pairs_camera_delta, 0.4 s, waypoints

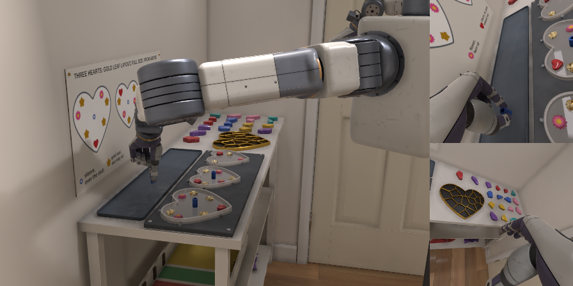R 425 -266 1521, -1 96 28, -69 -20 69, 96, tips 15 -12 123, 21 106 124, 4 106 125, -13 107 122, -28 104 102. L -164 85 1153, -1 96 27, 30 26 -92, 1, tips 15 -34 125, 16 -58 126, 6 -44 68, -10 -41 61, -21 -40 56. Base. Camera 456, 0 -96 -27

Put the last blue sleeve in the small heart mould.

R: position x=+0 y=+0 z=+1 | L: position x=+81 y=-35 z=+117 rotation rx=-0.1 ry=+0.0 rz=+0.0 grip=-1 thumb thumb_x=+1 thumb_y=-7 thumb_z=-2 index index_x=+1 index_y=+7 index_z=-2 middle middle_x=+0 middle_y=+0 middle_z=+0 ring ring_x=+0 ring_y=+0 ring_z=+0 little little_x=+0 little_y=+0 little_z=+0 | base forward=+0 left=+0 turn_left=+0.0
